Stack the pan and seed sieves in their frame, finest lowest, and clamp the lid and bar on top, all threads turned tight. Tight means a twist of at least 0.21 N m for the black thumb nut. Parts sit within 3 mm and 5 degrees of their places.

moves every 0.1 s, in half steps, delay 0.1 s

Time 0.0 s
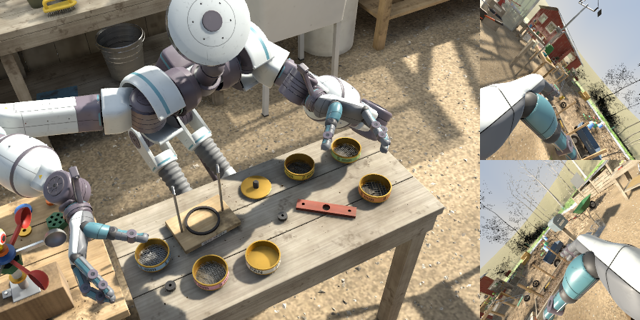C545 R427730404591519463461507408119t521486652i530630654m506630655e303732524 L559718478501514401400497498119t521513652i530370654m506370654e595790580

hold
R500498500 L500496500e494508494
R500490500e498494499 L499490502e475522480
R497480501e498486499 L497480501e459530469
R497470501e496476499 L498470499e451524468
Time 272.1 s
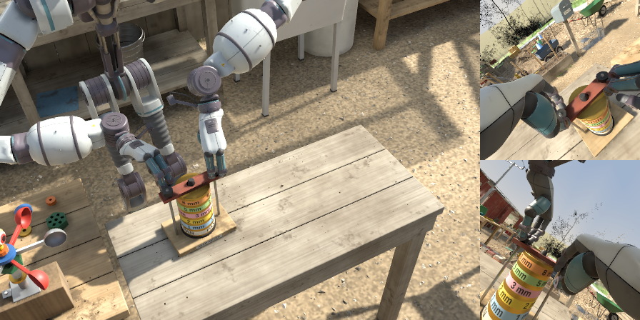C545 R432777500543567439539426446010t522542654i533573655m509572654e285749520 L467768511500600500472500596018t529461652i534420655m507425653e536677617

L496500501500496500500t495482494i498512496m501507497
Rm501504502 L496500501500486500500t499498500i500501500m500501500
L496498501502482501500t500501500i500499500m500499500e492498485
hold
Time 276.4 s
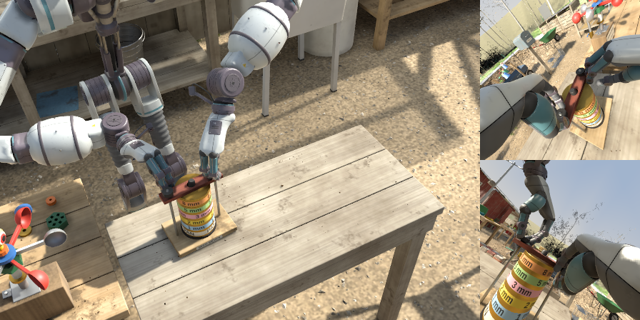C545 R432777500543567440539426446011t522542654i533573655m509574654e285749520 L468768510501600500521500598019t528460652i534419654m507423652e537668621

hold
L493498502501496503500t495483494i499511497m501505498
L493500502501482503500t500498500i500501500m500501500
L493498502500476500500t501500500i500499500m500499500
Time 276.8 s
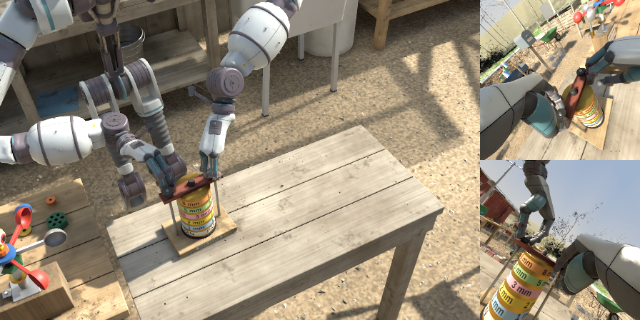C545 R432777500543567440539426446010t522542654i534573654m509574654e285749520 L468768510500600500515500599020t528461652i534418654m507422653e537670621

L495498503500486500500t501500500
L495490503t500500499i500499499m500499499
L494474500t500501499m500499499
L492470500t500504499i500496500m500497499
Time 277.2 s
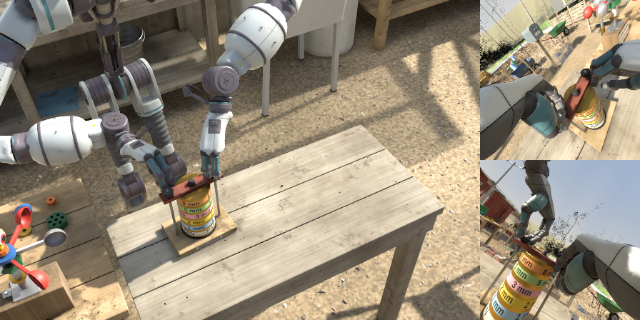C545 R432777500543567440539426446010t522542654i534573654m509574654e285749520 L467766511500600500509500600023t528462652i534417654m507420653e537670621

L496480501t497511501i500491501m501490501e498482499
L499496502t496513502i499489501m501487502
Lt495511501i499493500m501491501
Lm501496501
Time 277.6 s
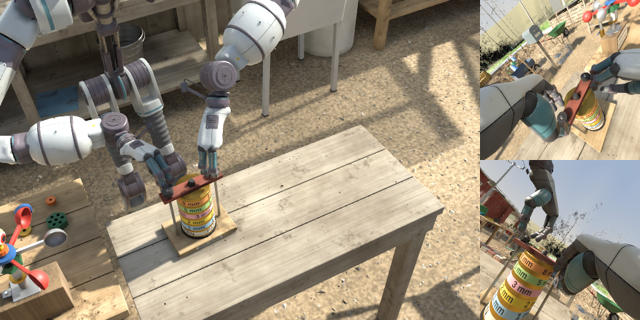C545 R432777501543567440539426446010t522542654i534573654m509574654e285749520 L466764511500600500509500600047t524474653i534406654m508408654e537668621

Lt497503500i500501500
Ri499501500
R496500507502502501500
R487500515502504501500 Lt500499500m500501500
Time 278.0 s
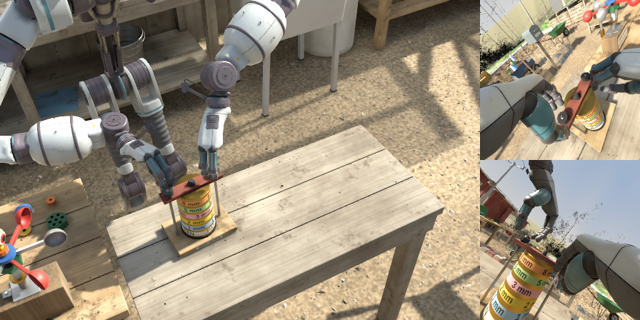C545 R432777501543567440539426445011t522542654i533573654m509574654e285749520 L466764511500600500509500600050t521477653i534407654m509407655e537668621

R474500530504508501500 L500492500t500497500
R458502541506514502500e491512516 L497482497500498500500t500492499i500503500m500503499
R438508544508522502500e485512522 L479474487500496500500t500499500i500500501m500501500
R422514537509526505500e477510526 L460476475500494500500i500501500
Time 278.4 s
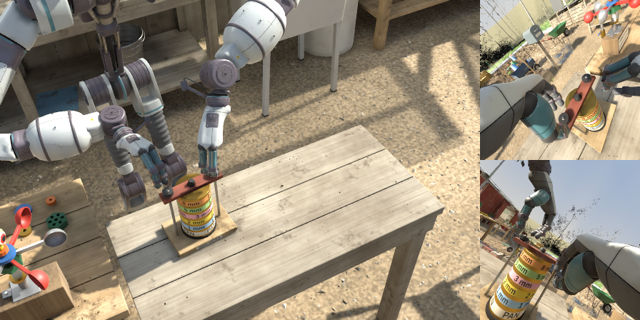C545 R423777508537570439534428439011t522542654i533574654m509574654e283751524 L465761510500600500508500600043t522472653i534409655m509409654e537666620

R413522511511528505500e467502525 L437490460500494500500
R410530485510528507500e461490517 L421510451500492500500m500499500
R416532460511526505500e459478510 L413518444500492500500
R423530445509524505500e461466503 L415518444500494500500
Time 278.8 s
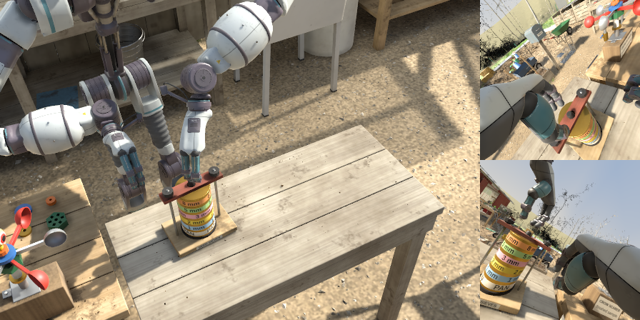C545 R405783507523575438524434429011t522542654i533574654m509574654e275749528 L450761501500600500502500600046t521475653i533409654m509408654e529668605

R435528445507522504500 L425518452500494500500
R448522452505518504500 L437510460498494499500e455512434
R464518468505512504500 L454510473
R477510478 L472506483498498499500
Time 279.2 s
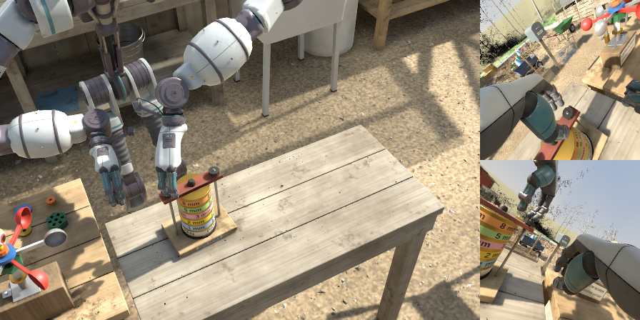C545 R394788498514578440517438423011t522542654i533574654m509574654e270745528 L438764493500600501499499600046t521475653i533409654m509408654e522671593

R489504488499504502500 L488502492
hold
hold
hold
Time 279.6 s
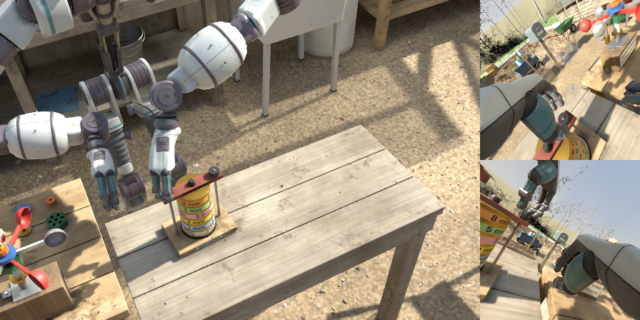C545 R392789496512579439515438423011t522542654i533574654m509574654e268743528 L435764491500600500498500600046t521475653i533409654m509408654e519672589

L500508500t500499500i500501500m500501500
L498516499t500496500i500504500m500505500
L500520500
L500516500t500495500i500505500m500506500
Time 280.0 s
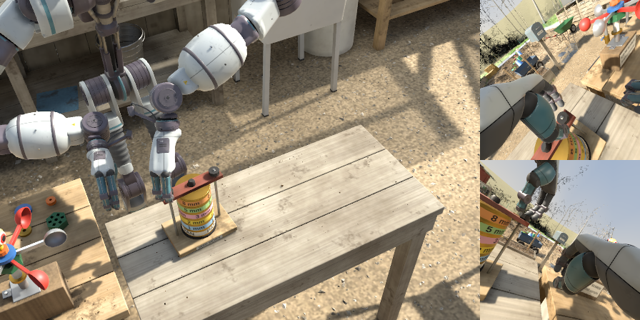C545 R392789496512579439515438423011t522542654i533574654m509574654e268743528 L435767491500600500498500600040t522472653i533412654m509412654e519674588

L502510501t500493500i500507500m500507500
L500504500t500490500i500510500m500509500
Lt500490500i500510500m500505500
Lt500502500i500505500m500505500
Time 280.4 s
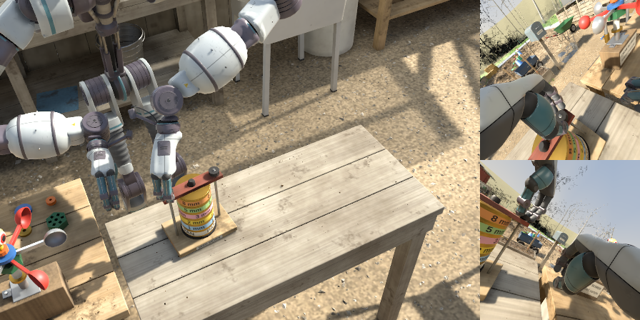C545 R392788496512579439515438423011t522542654i533574654m509574654e269743528 L435768491500600500498500600024t521466654i534421655m509420655e519675588

R500500500 Lt500499500i500500499m500501500
Lt501485496i499506498m500507497
Lt503470490i498512496m500512494
Lt504461484i497517494m499517492
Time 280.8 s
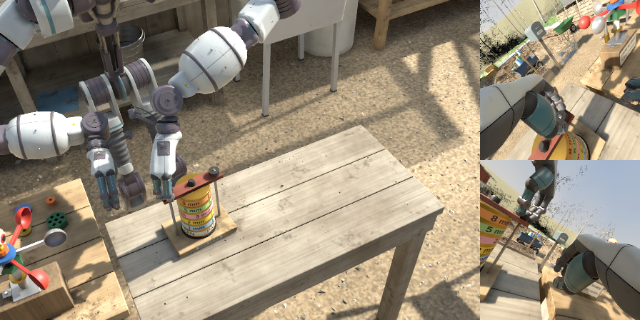C545 R392788496512579439515438423011t522542654i533574654m509574654e269743528 L435768491500600500498500600022t521464653i534423654m509422654e519675588

Lt504463485
L501500498500504500500i497518494m499517493
L501500498500526500500t504464486i498518494e503484509
L501498498500548500500
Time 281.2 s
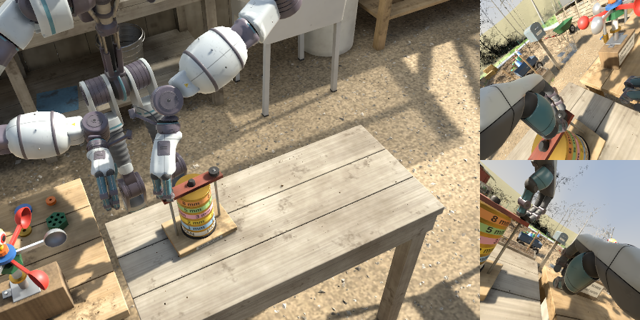C545 R392788496512579439515438423011t522542654i533574654m509574654e269743528 L435768491500600500505500600020t521463653i533423654m508422654e520674589

L501500498500560500500
L501500498500560500500
L501498498500540500500
Lt504465486i497516494
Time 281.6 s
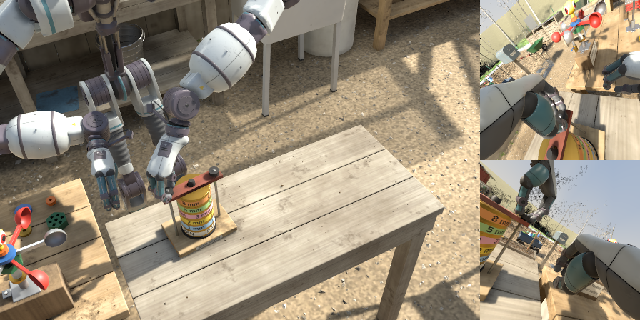C545 R392788496512579439515438423011t522542654i533574654m509574654e269743528 L435768491501600500541500591020t522463653i534423654m509423654e520668591

hold
Lt503466487m499515493
L500498500500504500500e497488497
L500498500500518500500e486464490
L501500498500534500500
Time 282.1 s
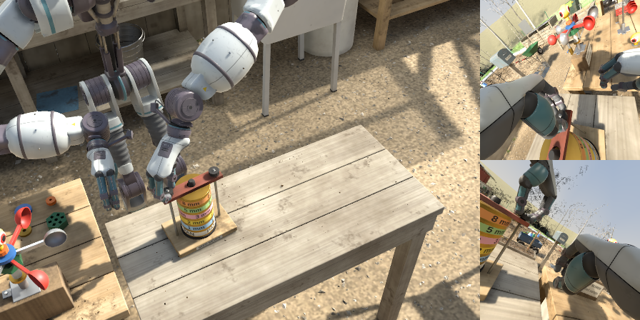C545 R392788496512579439515438423011t522542654i533574654m509574654e269743528 L435768491500600500544500590020t522463653i534423654m508422654e519665590

L501500498500542500500
L501500498500542500500e515548507
L503502499500546500500t503465486i497517494m500516493e526598516
L503504499500552500500e524628516
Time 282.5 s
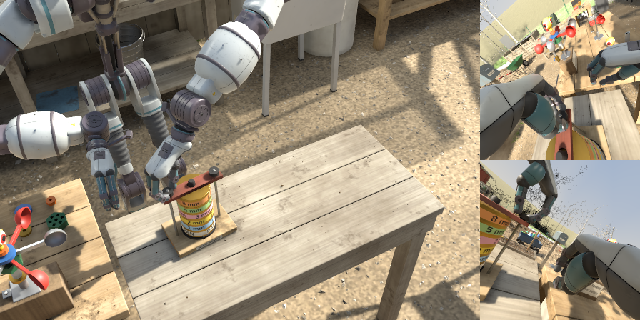C545 R392789496512579439515438423011t522542654i533574654m509574654e268743528 L435768491501600500568500573020t523463653i534423654m508423654e521672591

L502504501500558500500e510632509
L499504502502552501500e497614501
L499504502502532501500
hold
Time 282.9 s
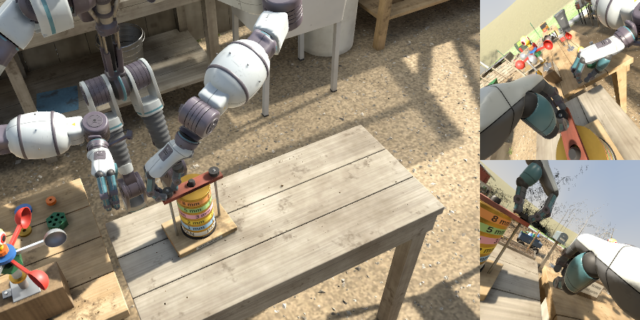C545 R392788496512579439515438423011t522542654i533574654m509574654e269743528 L435768491500600500590500544020t526463653i534422654m509423654e521692592

Lt498465486m499515493
hold
L499504502500500500500t498477492i498512496m499510496
L499504502500494500500t500495499i499503499m500502499
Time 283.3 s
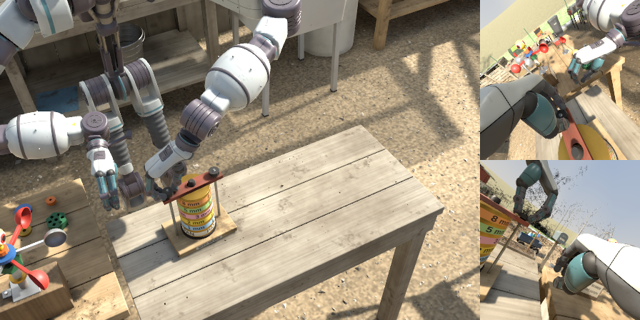C545 R392788496512579439515438423011t522542654i533574654m509574654e269743528 L435768491499600500590501543020t526463653i534422654m509423654e521692592

L501504503501492498500t501500500i500499500m501500500
L501504503501494498500t501501500m501499500
Li500499500
Lt500501500m500499500
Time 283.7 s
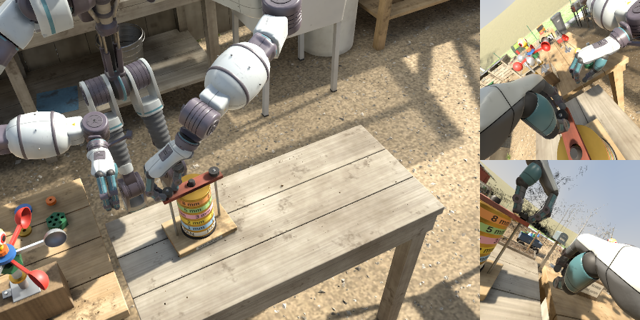C545 R392788496512579439515438423011t522542654i533574654m509574654e269743528 L435768491500600500588500547024t526465653i535420655m509422654e522691592

L501504503t495499500i499501500
Lt497484496i498508498m499507498
Lt499470490i497515495m499514494
Lt503463485i497519493m499518492
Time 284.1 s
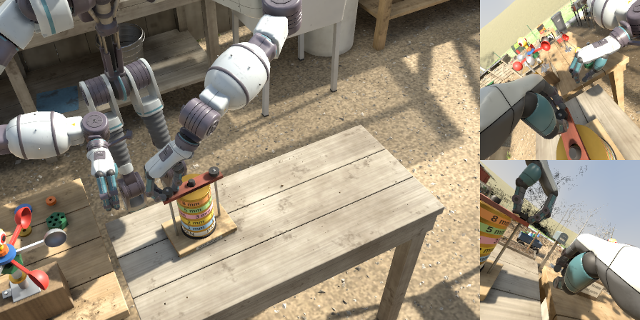C545 R392788496512579439515438423011t522542654i533574654m509574654e269743528 L435768491500600500588500547021t523463653i533421654m508422654e522692592

Lt503465486
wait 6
L498502499502524501500e490548493
L500502500503558499500e469592478
L500504500502570501500
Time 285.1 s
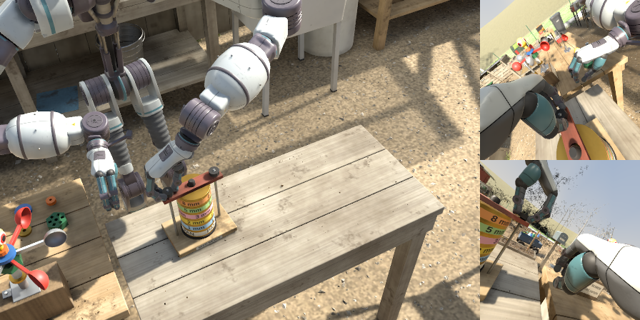C545 R392788496512579439515438423011t522542654i533574654m509574654e268743528 L435768491500600500593500537020t526462653i533421654m508423653e519701591

L499504502500546500500
Lt497466486i498521493m500514494
L501502504501504498500
Lt494466486
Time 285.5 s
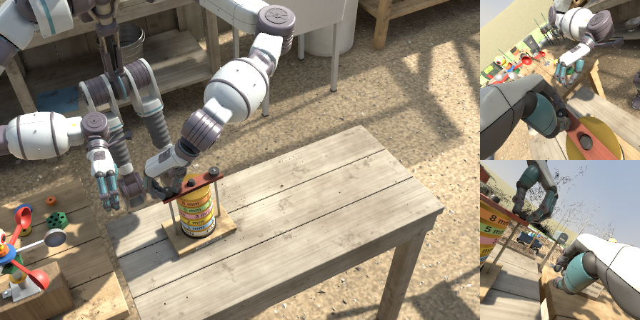C545 R392788496512579439515438423011t522542654i533574654m509574654e269743528 L435768491499600500599501512019t530462652i534420654m508425653e516705588

hold
hold
L501502503500518500500
L501502503501540498500t493466486
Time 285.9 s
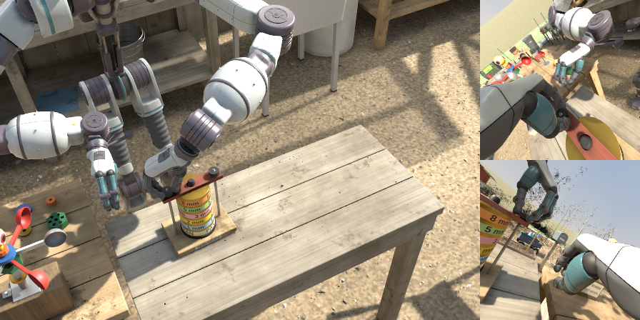C545 R392788496512579439515438423011t522542654i533574654m509574654e269743528 L435768491500600500599500511019t529462652i535420654m509424653e515705587

L502502501501540498500
L502502501501522498500
hold
Lt491466486
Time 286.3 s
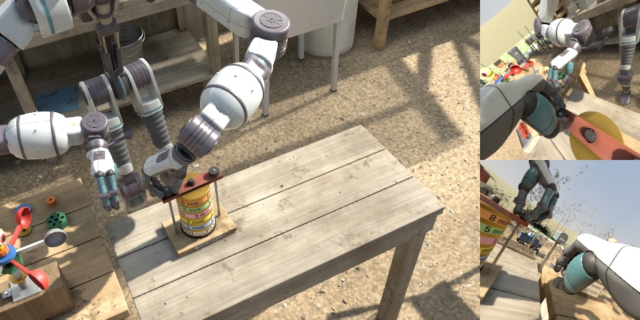C545 R392788496512579439515438423011t522542654i533574654m509574654e269743528 L435768491500600500600500491020t529462652i535420655m509424653e512706583

L504502501500504500500
L504502501500520500500
L502502501501542498500
L502502501501540498500
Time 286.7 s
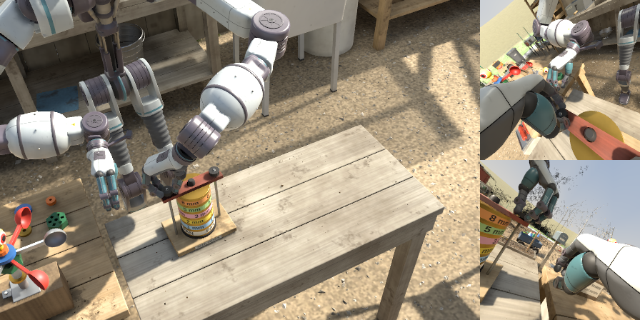C545 R392788496512579439515438423011t522542654i533574654m509574654e268743528 L435768492499600500599501483020t529462652i535419655m508424653e509707581

L502502501501522498500t490466486
hold
L504502501
Lt496470489i497519494m500512495
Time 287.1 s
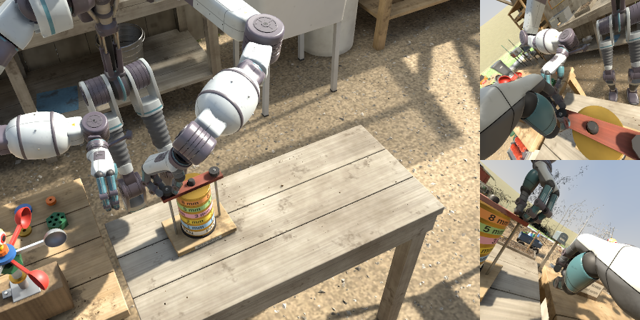C545 R392788496512579439515438423011t522542654i533574654m509574654e269743528 L435768492499600500596501471020t529462652i535419655m508424653e507707579

L504502499501492498500t495486496i498509498m500506498e508492507
L504502499501474498500t499500500i499500500m501500500e521492519
L504502501498474499500t499501500i500499500m500499500
L504500501m500499500
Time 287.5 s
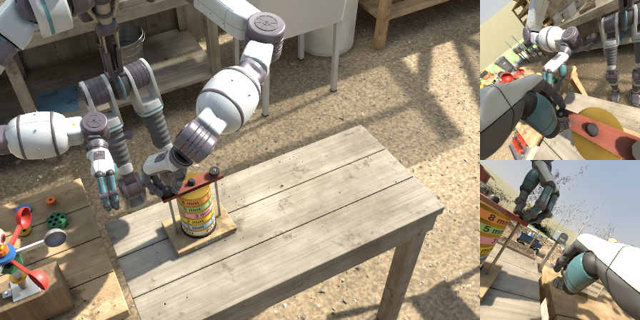C545 R392788496512579439515438423011t522542654i533574654m509574654e268743528 L435768492500600501598500482022t529463653i534418655m509423654e510706582

L503488499500498500500t500501500i500499500
L501470498t500502500i500498500m500499500
L498468499500486500500t499506500i500495499m500495499
L497482501500466500500t496509500i500492499m500489500e527484527
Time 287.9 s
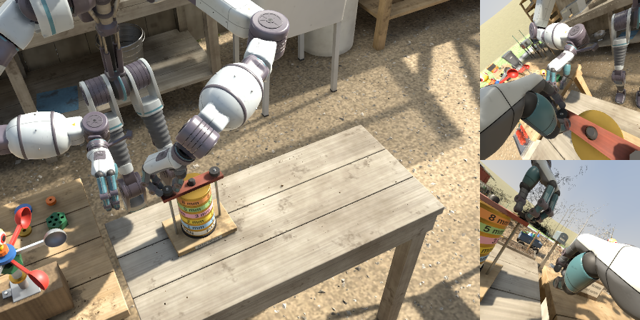C545 R392788496512579439515438423011t522542654i533574654m509574654e269743528 L435764491500600500599500485026t529465653i535416655m508421654e512704583

L499498504500452500500t494510501i499491500m500488501e534488538
L499498504497448501500t494507500i499495500m501492501
L499498502497448501500t496504500
L497502501499450502500e531484535
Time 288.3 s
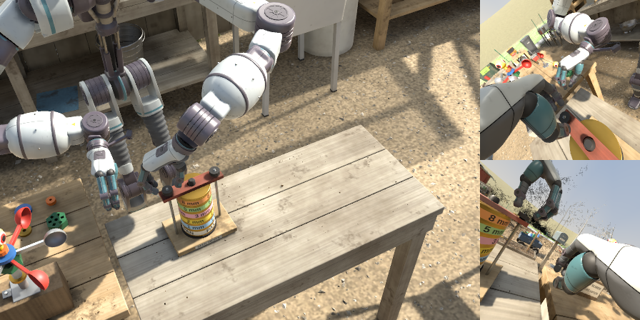C545 R392788496512579439515438423011t522542654i533574654m509574654e269743528 L435763492501600500598499518047t523475653i534407654m509409654e518702590

L496500501499450502500m500499500
L497498503497450501500i500501500
L497492503497462501500
L499484502499478502500
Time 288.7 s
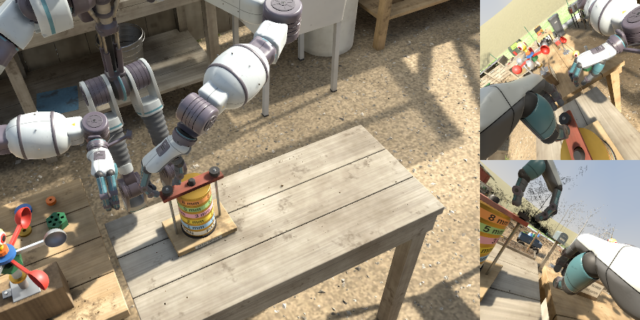C545 R392788496512579439515438423011t522542654i533574654m509574654e268743528 L434763492501600500586499552048t522476653i534408654m509408654e523697595

L505478504499482502500e511474512
L517472507499478502500
L536480519498472499500
L557498532500468500500
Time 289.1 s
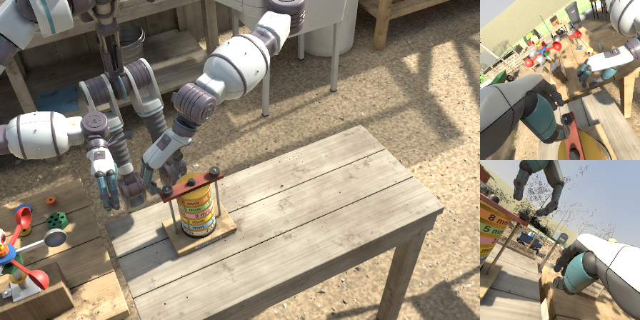C545 R392788495512579439515438423011t522542654i533574654m509574654e268743528 L436758493500600500577500564048t522476653i534408654m509408654e527691600

L572510539500464500500e540488569
L576514540499464502500e539490571
L576516540500464500500e536494572
L574518539500464500500e533502571
